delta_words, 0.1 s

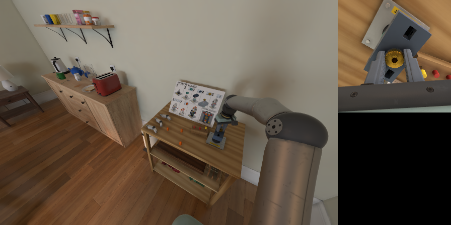R 345 563 518, 0 100 0, -99 0 -12, 27. Base. Camera 1485, 0 63 78, 100 0 0

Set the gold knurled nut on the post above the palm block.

R left 1 down 1 tipaway 0 close 26 B500500500
